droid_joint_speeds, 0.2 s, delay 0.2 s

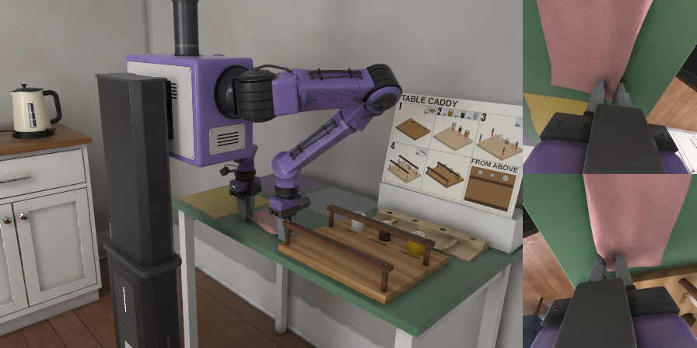R joints 98 32 34 132 -112 -58 38, 273 -151 14, 4 0 -100, 100 -1 4, 22. L joints 97 10 43 120 -98 -56 42, 287 48 13, 3 0 -100, -100 1 -3, 23. Torso joints 828. Base. Camera -597 -981 567, 65 70 -29, 74 -68 1

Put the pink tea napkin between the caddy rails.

[0.00, -0.01, 0.00, -0.04, 0.02, 0.03, -0.04, 0.87, -0.01, 0.00, -0.01, -0.04, 0.02, 0.02, -0.06, 0.87, 0.000, 0.000, 0.000, 0.00]
